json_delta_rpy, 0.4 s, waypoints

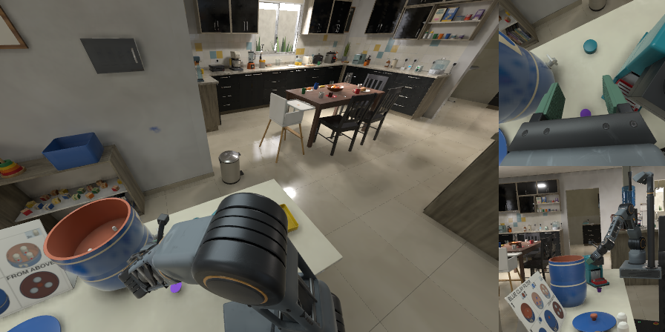R 363 349 225, 74 -3 -67, -4 -100 0, 64. Base. Camera 24 148 780, 77 -17 -62, -22 -98 0

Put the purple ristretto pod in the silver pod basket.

{"arm": {"position": {"x": -62.4, "y": 27.9, "z": -149.8}, "rotation": {"roll": 0.0, "pitch": -2.6, "yaw": 11.0}}, "base": {"forward": 0.2, "left": 0.0, "turn_left": 0.0}}
